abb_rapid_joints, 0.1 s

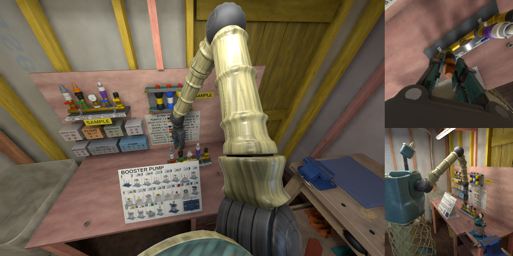R joints 145 32 -13 114 -38 -29 90, 598 -502 200, -2 0 -100, -100 -8 2, 26. Torso joints 757. Base. Head -49 35. Camera 107 -67 822, 53 -62 -58, -76 -65 0
MoveAbsJ [144.9,31.7,-13.0,114.2,-38.3,-28.7,90.4], vmax, fine, tool0;
g_MoveTo 25.9;
Set_torso [757.1];
Set_base [0.0,0.0,0.0];
Set_head [-49.2,35.4];

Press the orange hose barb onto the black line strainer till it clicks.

MoveAbsJ [144.2,31.6,-13.0,114.2,-38.4,-28.0,90.4], vmax, fine, tool0;
g_MoveTo 0.0;
